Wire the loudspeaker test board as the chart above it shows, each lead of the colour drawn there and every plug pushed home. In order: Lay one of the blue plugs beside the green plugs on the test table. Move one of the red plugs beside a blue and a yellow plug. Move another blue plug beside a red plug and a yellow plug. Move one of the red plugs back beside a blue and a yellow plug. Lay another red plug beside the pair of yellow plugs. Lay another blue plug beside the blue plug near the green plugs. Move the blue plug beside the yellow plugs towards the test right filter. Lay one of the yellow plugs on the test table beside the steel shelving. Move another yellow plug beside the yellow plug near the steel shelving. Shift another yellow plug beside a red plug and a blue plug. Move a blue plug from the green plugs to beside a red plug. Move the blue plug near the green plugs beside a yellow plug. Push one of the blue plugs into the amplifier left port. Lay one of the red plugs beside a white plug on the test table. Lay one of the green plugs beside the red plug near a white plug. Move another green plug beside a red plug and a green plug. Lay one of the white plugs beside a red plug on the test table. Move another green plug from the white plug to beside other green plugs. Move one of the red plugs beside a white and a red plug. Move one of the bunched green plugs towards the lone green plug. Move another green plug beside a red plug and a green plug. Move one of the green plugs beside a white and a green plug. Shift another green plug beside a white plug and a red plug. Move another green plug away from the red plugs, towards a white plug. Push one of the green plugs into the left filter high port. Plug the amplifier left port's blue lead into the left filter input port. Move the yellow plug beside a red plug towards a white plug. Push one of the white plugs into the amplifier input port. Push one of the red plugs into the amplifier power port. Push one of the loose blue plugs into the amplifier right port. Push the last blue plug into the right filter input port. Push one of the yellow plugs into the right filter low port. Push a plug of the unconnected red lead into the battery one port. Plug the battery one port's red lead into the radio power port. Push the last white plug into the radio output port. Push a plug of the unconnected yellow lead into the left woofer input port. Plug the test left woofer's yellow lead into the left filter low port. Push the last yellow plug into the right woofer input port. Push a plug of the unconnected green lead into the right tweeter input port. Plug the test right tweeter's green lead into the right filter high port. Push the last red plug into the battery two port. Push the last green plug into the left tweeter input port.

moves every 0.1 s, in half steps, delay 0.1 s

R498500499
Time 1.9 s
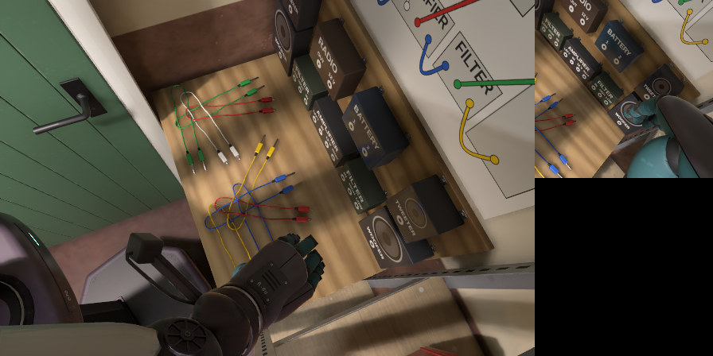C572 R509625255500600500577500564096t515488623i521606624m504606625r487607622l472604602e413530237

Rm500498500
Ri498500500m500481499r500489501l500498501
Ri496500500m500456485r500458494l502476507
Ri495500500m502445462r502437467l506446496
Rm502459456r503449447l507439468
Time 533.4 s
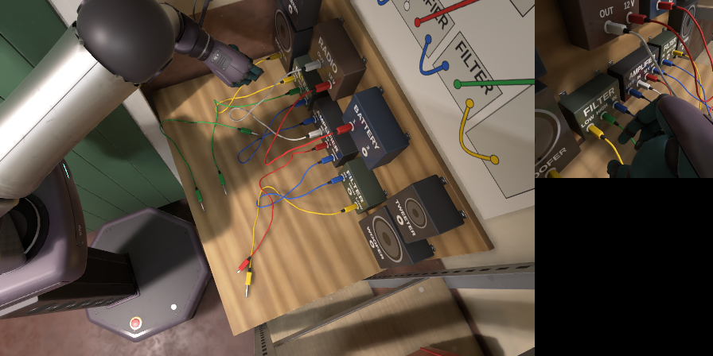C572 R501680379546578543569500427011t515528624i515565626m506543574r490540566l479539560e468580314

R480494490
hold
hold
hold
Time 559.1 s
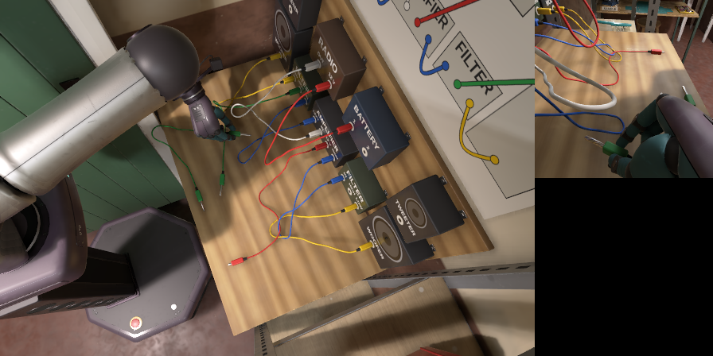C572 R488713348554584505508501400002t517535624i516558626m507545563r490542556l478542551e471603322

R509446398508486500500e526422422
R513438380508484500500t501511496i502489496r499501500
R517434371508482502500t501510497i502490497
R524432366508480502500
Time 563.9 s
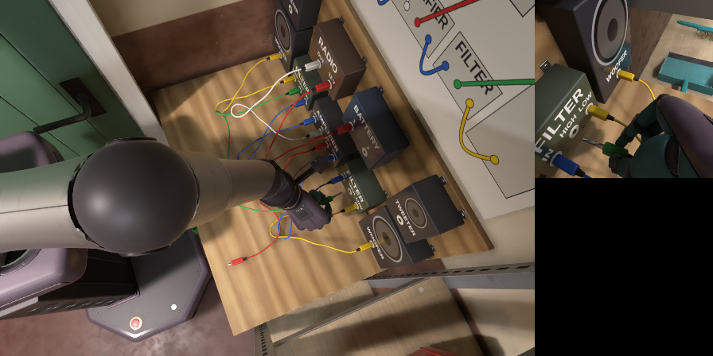C572 R545697297541580544549522415002t516535624i516558626m507545563r490543556l478542551e478574268

hold
hold
hold
hold
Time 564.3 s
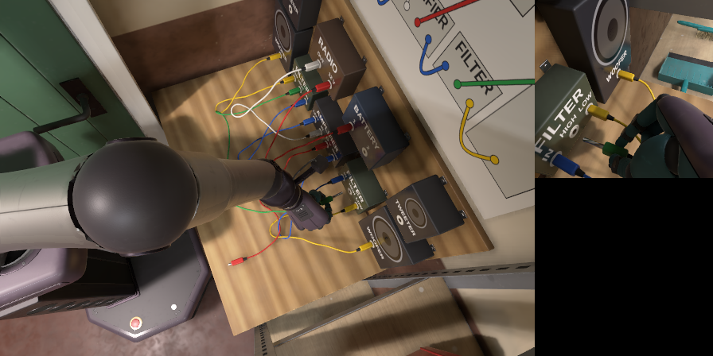C572 R545697297541580544549522415002t516535624i516558626m507545563r490543556l478542551e478574268

hold
hold
hold
hold
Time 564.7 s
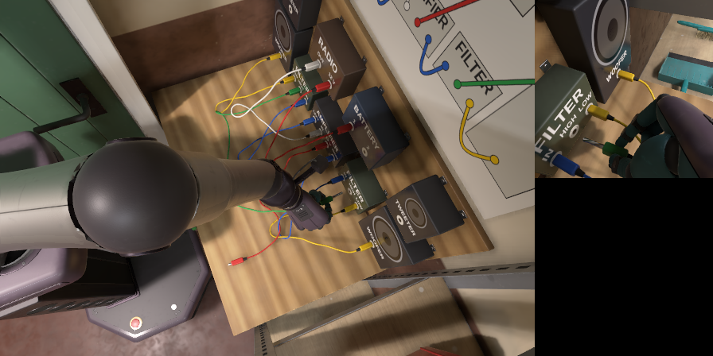C572 R545697297541580544549522415002t516535624i516558626m507545563r490543556l478542551e478574268

hold
hold
hold
hold
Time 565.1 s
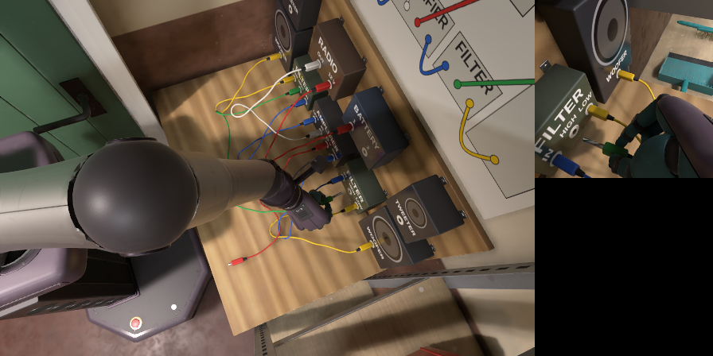C572 R545697297541580544549522415002t516535624i516558626m507545563r490543556l478542551e478574268

hold
hold
hold
hold
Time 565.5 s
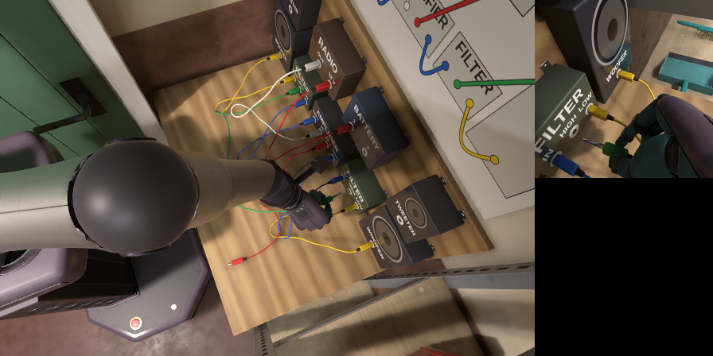C572 R545697297541580544549522415002t516535624i516558626m507545563r490543556l478542551e478574268

hold
hold
hold
hold
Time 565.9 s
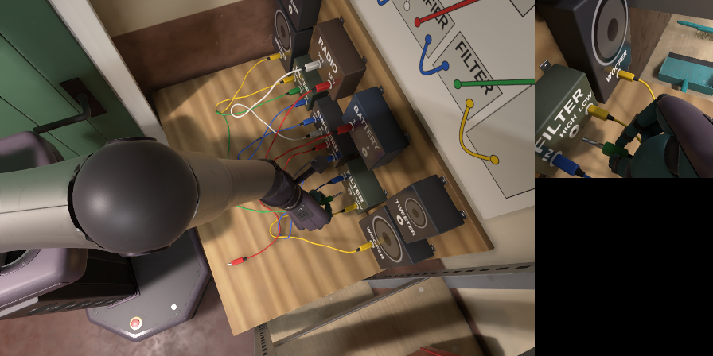C572 R545697297541580544549522415002t516535624i516558626m507545563r490543556l478542551e478574268

hold
Rt502510497
hold
hold
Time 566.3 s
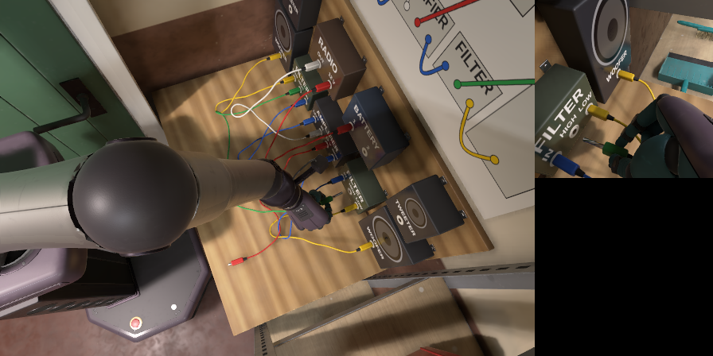C572 R545697297541580544549522415002t516535624i516558626m507545563r490543556l478542551e478574268

R497492495
R494484491
R488466481e483472482
R483448472498500500500
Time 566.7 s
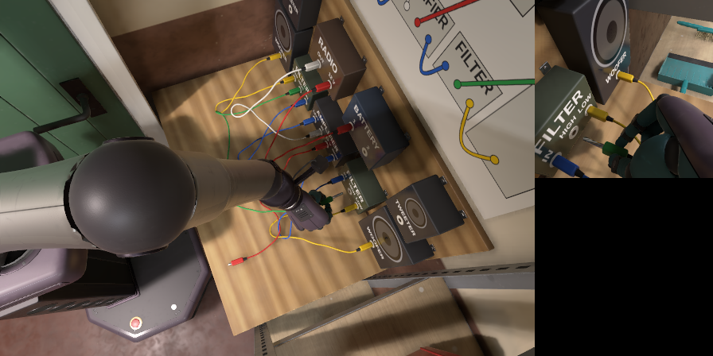C572 R545696296541580544549522415002t517535624i516558626m507545563r490543556l478542551e478574267

R479430463
R478418457496500497500
R483412454495502497500
R489408455495502497500
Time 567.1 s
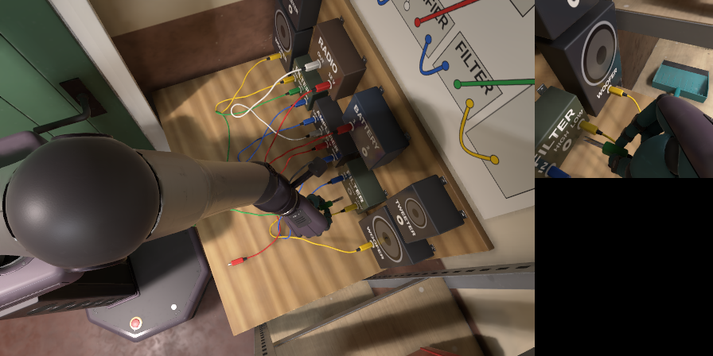C572 R542686291542580543549520415002t517535624i516558626m507545563r490543556l478542551e473565264

R497408456492504498500
R503410458492504498500
R507410458490504498500
R508410461491502496500
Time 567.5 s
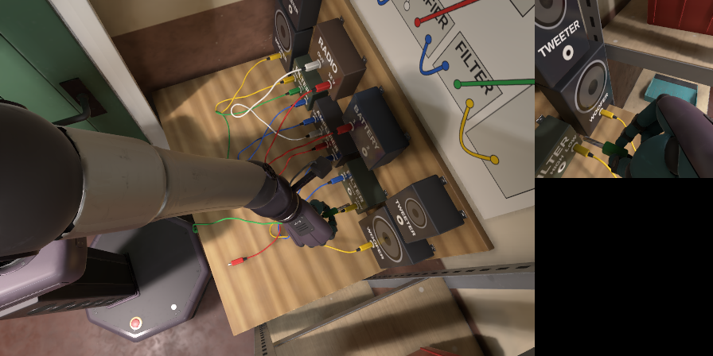C572 R542672284544581539547516413002t517535624i516558626m507545563r490543556l478542551e463554264

R510410461491502496500
R510410461493502496500
R511414466493504496500e448466495
R513418468492504498500
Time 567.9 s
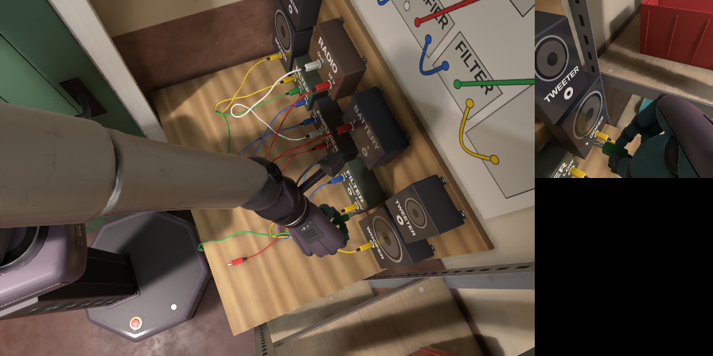C572 R544658278546582535547511412002t517535624i516558626m507545563r490543556l478542551e454547266

R512422472490504498500
R513426476492502498500
R515428479493502496500
R515430479493502496500
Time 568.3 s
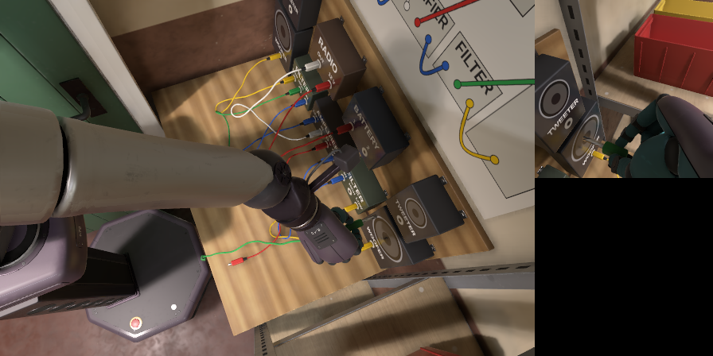C572 R546646273547583530545507411002t517535624i516558626m507545563r490543556l478542551e447542265

R514434480493504496500
R514440482493502496500
R509454488494502499500
R506466489
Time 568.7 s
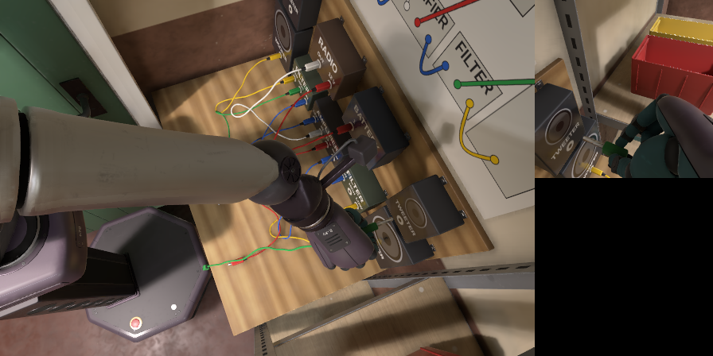C572 R549636270549583526544502410002t517535624i516558626m507545563r490543556l478542551e442540264

hold
R501488496
hold
hold
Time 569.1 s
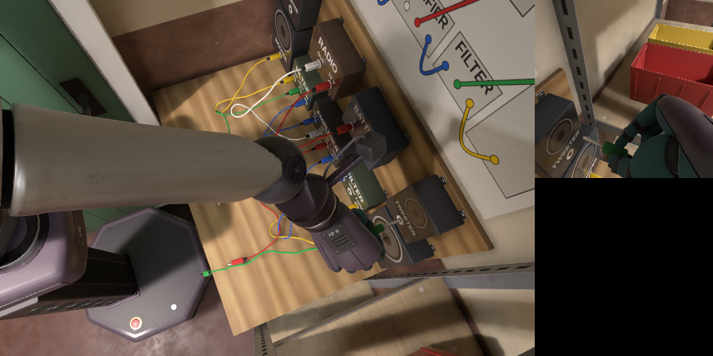C572 R550633269549583525544501410002t517535624i516558626m507545563r490543556l478542551e441539264

hold
hold
hold
hold
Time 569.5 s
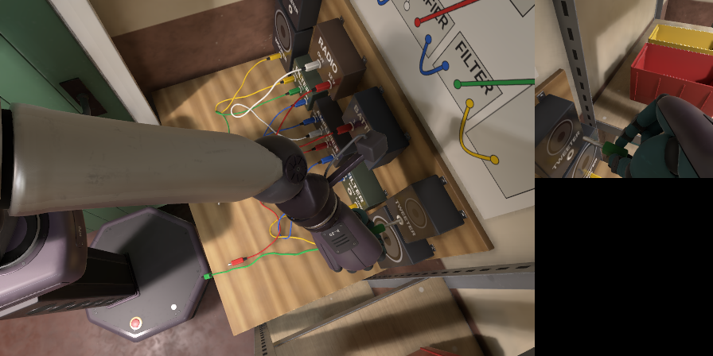C572 R550633269549583525544501410002t517535624i516558626m507545563r490543556l478542551e441539264

hold
hold
hold
hold
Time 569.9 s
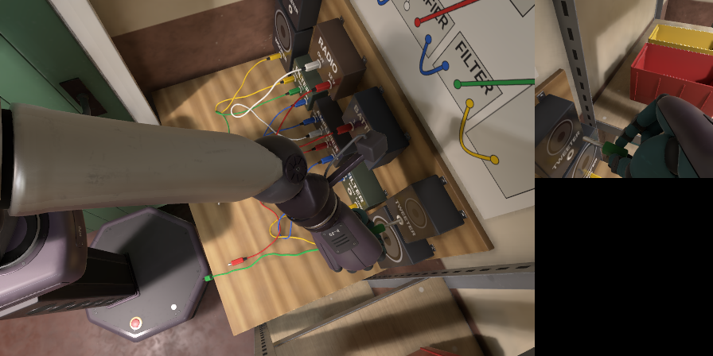C572 R550633269549583525544501410002t517535624i516558626m507545563r490543556l478542551e441539264

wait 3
R493498507
R486498518
R476496536
R466494554
R456494573
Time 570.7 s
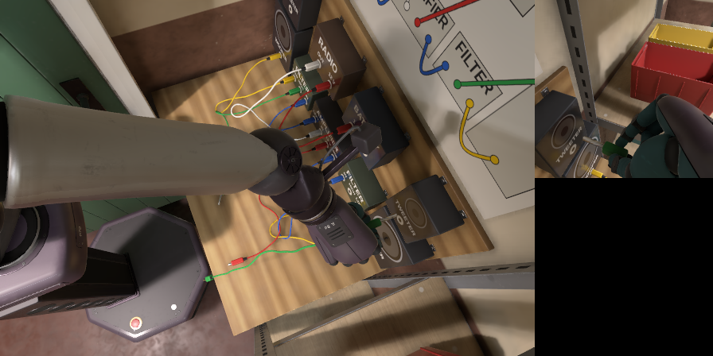C572 R548633272549583525544501410002t517535624i516558626m507545563r490543556l478542551e440539264

R449492588
R444492595
R443490598
R441490596
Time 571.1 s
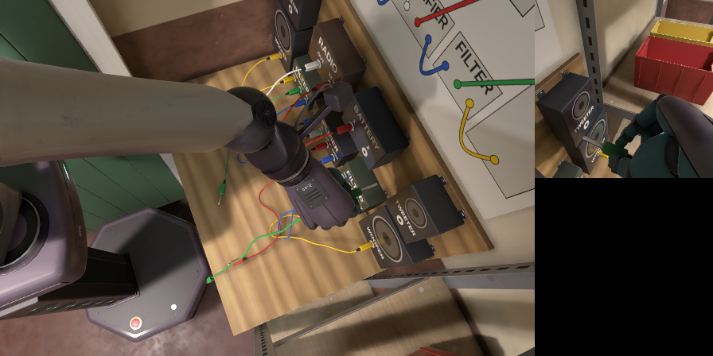C572 R540632286550583525544501410002t517535624i516558626m507545563r490543556l478542551e437537268

R442490594500500500500
R443492590
R446492585
R447492581
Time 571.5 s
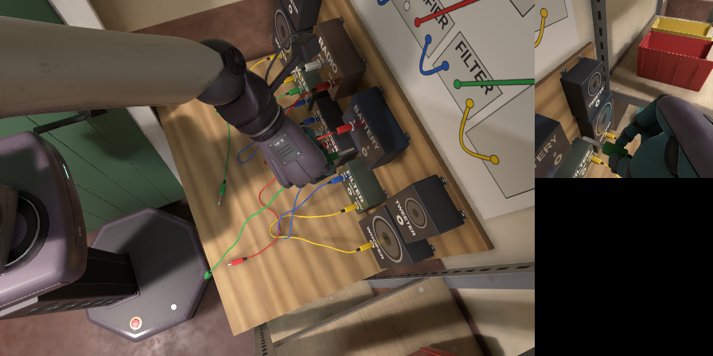C572 R532631300550583525544501410002t517535624i516558626m507545563r490543556l478542551e433536272

R447492577
R448490575
R448490573
R449490571
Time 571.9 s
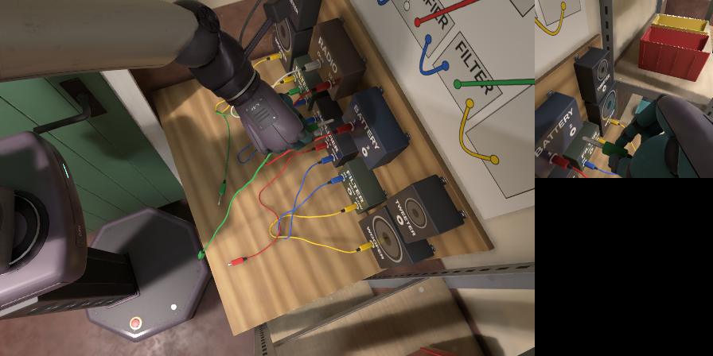C572 R524629313550583525543501410002t517535624i516558626m507545563r490543556l478542551e432535275

R449490571
R449492571
R451490571
R454492566
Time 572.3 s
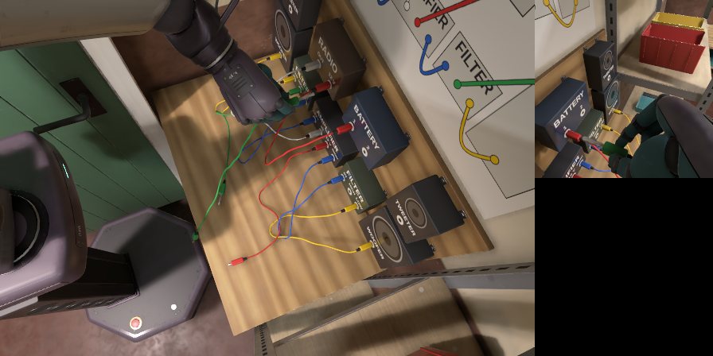C572 R516628324550583525544501410002t517535624i516558626m507545563r490543556l478542551e432535278

R458492557
R466494544
R475494530
R484496517
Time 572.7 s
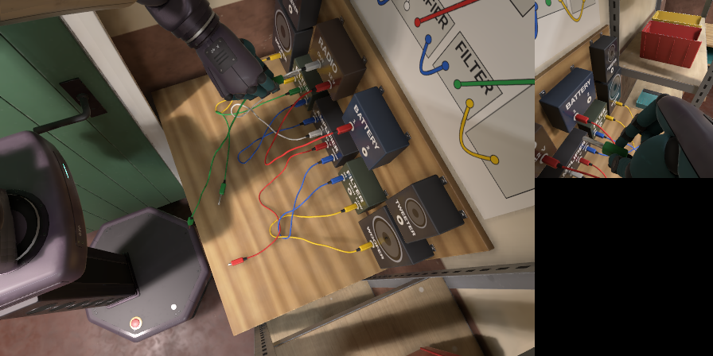C572 R510627333550583525544501410002t517535624i516558626m507545563r490543556l478542551e432536282

hold
hold
hold
hold
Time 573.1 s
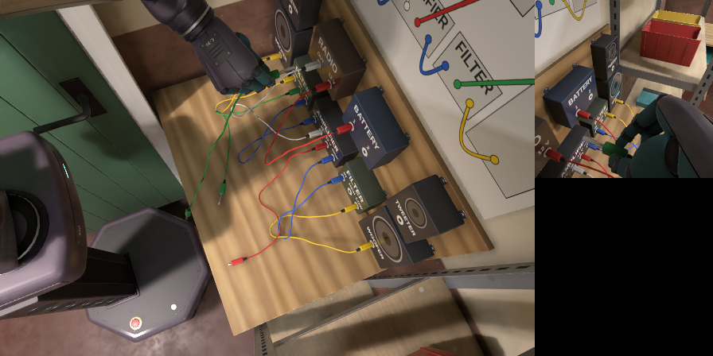C572 R508627335550583525544501410002t517535624i516558626m507545563r490543556l478542551e433536282

hold
hold
R501500496
hold
hold
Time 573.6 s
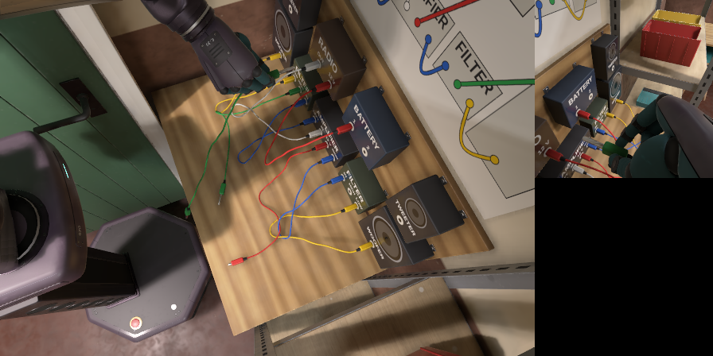C572 R508627335550583525544501410002t517535624i516558626m507545563r490543556l478542551e433536282

R499498496
hold
R502498492
R507500485
R518500473
R529502457
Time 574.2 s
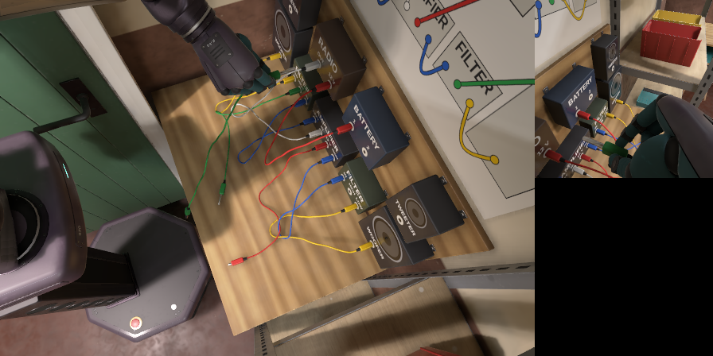C572 R509627334550583525544501410002t517535624i516558626m507545563r490543556l478542551e433536282

R543502439
R554504425500500498500
R564504415
R567506412
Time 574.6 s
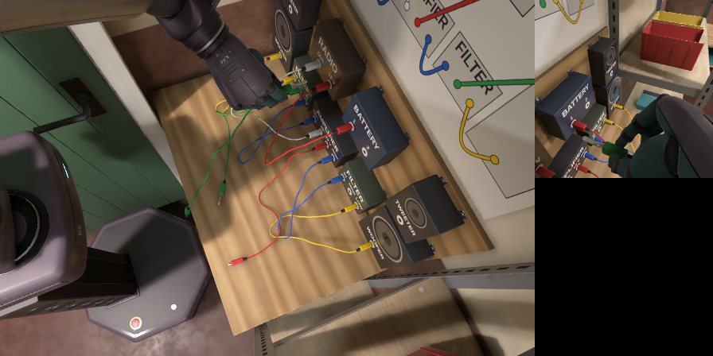C572 R515628327550583525544501410002t517535624i516558626m507545563r490543556l478542551e432536280

R567504414
R562500419
R557492430
R551484443
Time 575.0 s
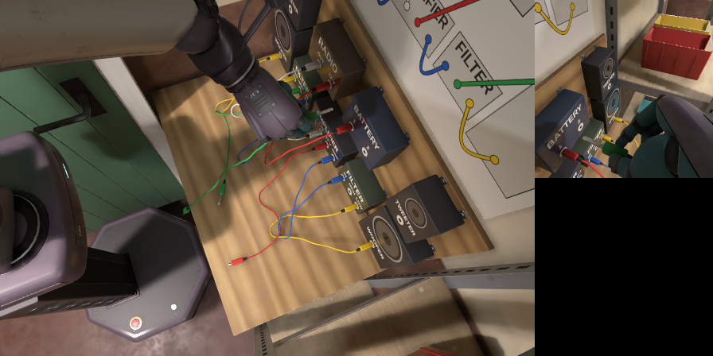C572 R525629314550583525544501410002t517535624i516558626m507545563r490543556l478542551e433536276

R546474456
R541466468
R537462477
R535460481
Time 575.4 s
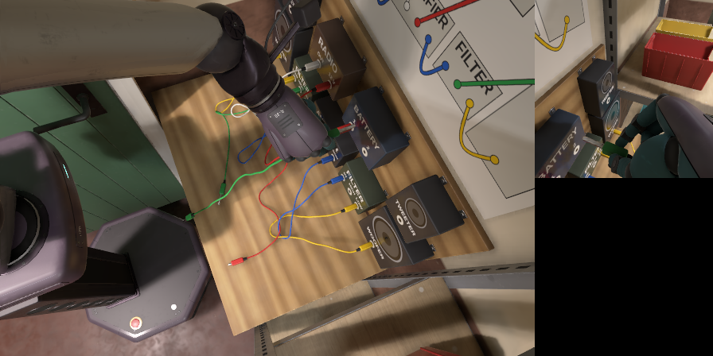C572 R533626307550583525544501410002t517535624i516558626m507545563r490543556l478542551e434536274

R532460482
R530464484
R525468487
R519476490
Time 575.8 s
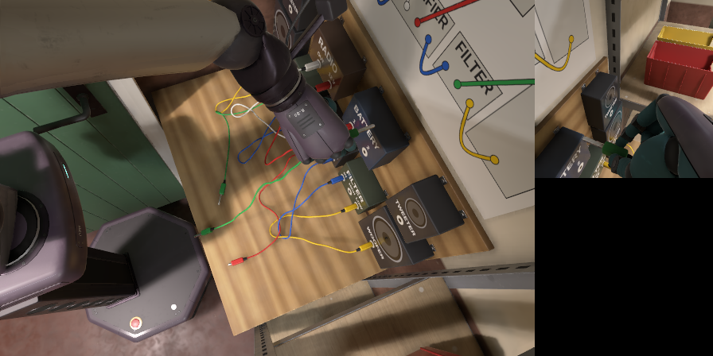C572 R539620304550583525544501410002t517535624i516558626m507545563r490543556l478542551e434536273

hold
R505492495
hold
hold
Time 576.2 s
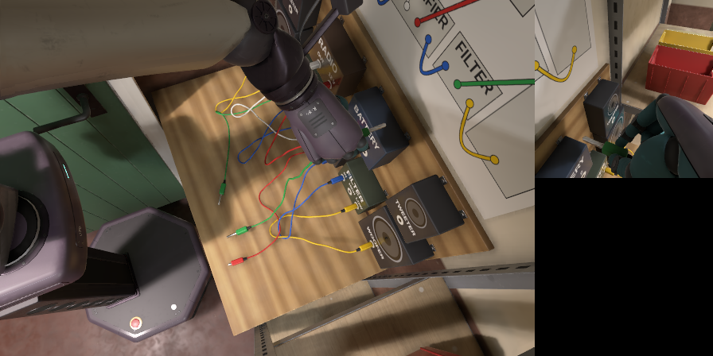C572 R542617303550583525544501410002t517535624i516558626m507545563r490543556l478542551e434536272

R498498498
hold
hold
hold
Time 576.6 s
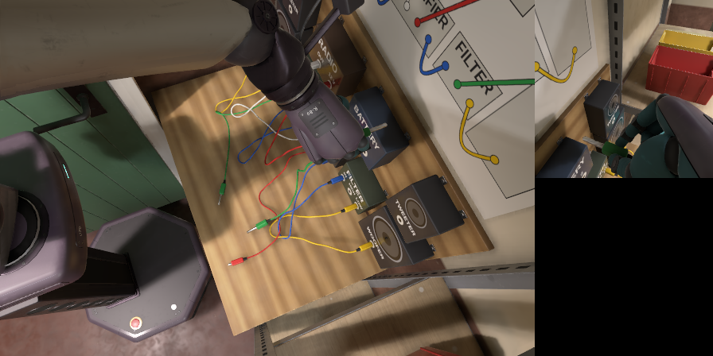C572 R542617303550583525544501410002t517535624i516558626m507545563r490543556l478542551e435536272

hold
Rt501509497i501489496
hold
hold
